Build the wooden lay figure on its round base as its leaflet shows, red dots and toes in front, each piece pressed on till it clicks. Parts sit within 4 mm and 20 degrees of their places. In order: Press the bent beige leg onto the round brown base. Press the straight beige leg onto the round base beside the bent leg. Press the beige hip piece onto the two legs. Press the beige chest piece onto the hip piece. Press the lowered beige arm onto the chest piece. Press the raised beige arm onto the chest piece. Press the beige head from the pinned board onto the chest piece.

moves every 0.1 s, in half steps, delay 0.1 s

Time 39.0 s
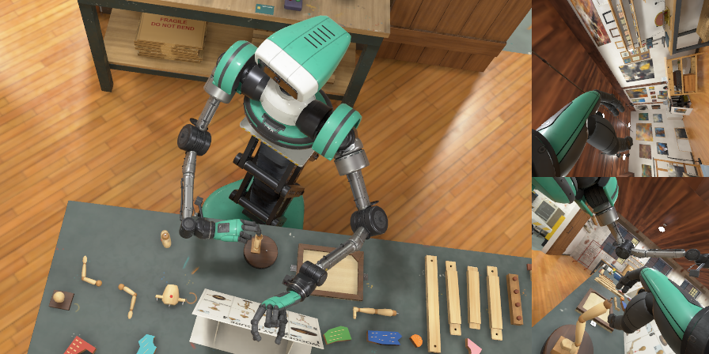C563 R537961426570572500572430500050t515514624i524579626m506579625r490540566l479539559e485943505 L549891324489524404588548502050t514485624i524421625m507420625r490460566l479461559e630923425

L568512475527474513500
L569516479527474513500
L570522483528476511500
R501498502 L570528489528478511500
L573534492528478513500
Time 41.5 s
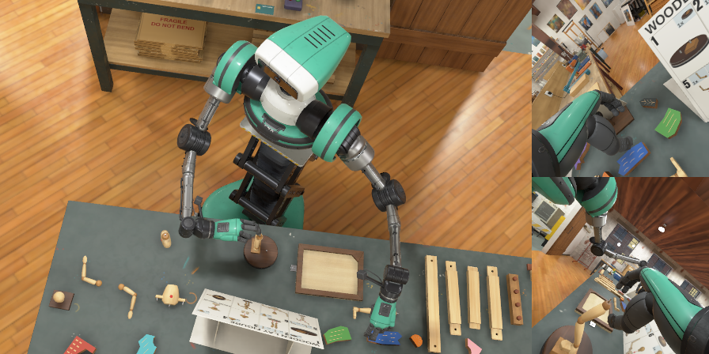C563 R537960426570572500572430500050t515514624i524579626m506579625r490540566l479539559e485943505 L642966353498600491521509597050t515485624i524421625m507420625r490460566l479461559e657943461

L567568548511490503500
L568568550509490504500
R500498500 L555556541507490502500
L529528521
L508506506
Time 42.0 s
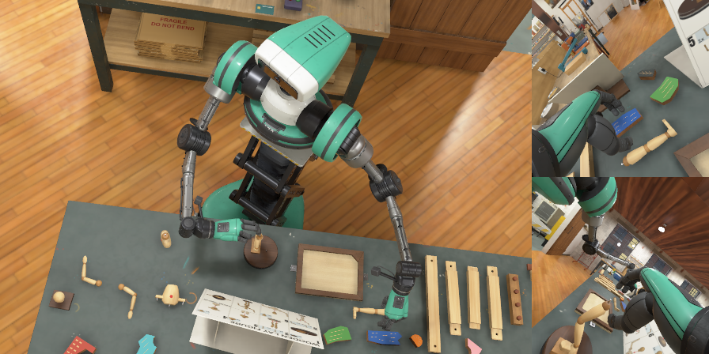C563 R537960426570572500572430500050t515514624i524579626m506579625r490540566l479539559e485943504 L656981364496600497513503599050t515485624i524421625m507420625r490460566l479461559e657948471

R498500501
hold
hold
hold
L499498498
hold
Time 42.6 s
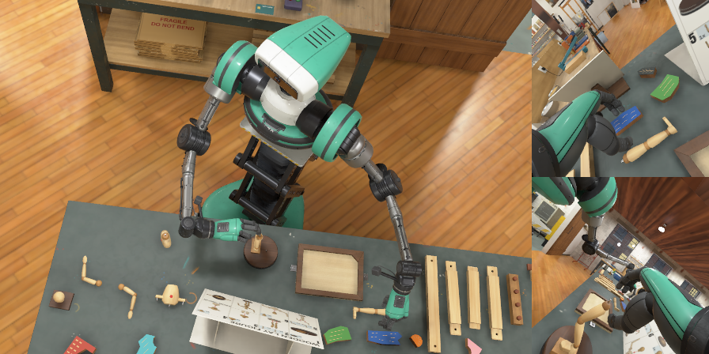C563 R537960426570572500572430500050t515514624i524579626m506579625r490540566l479539559e485943505 L656981364496600498513503599050t515485624i524421625m507420625r490460566l479461559e657948471

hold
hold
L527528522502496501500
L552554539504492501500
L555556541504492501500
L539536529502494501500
